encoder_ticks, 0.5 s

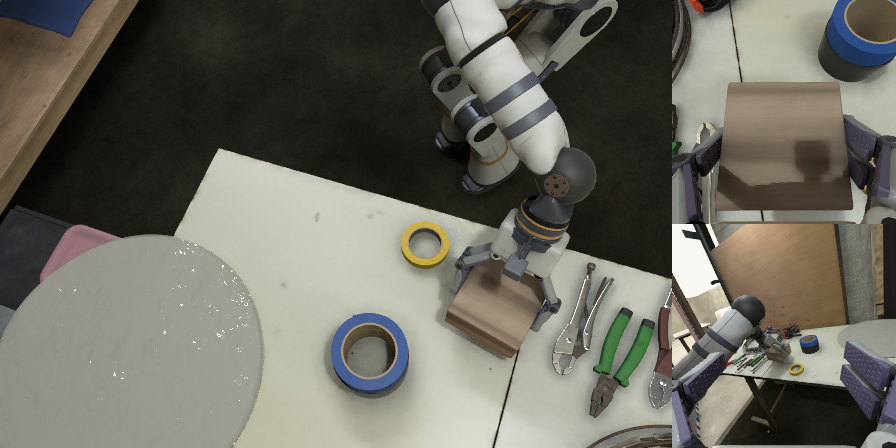R joints 144 59 96 144 63 17 74, 325 27 340, 30 95 -7, 90 -31 -30, 120. L joints 148 5 -73 106 -81 58 -84, 391 588 77, 43 28 -86, 54 -84 0, 110. Torso joints 319. Camera 629 749 921, -9 -41 -91, -91 41 -10
3685,2722,3142,3682,2766,2242,2885,120,3737,2104,1214,3249,1126,2706,1088,110,319

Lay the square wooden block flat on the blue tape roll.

3685,2723,3142,3682,2766,2242,2885,120,3730,2082,1179,2994,989,2755,1358,96,319
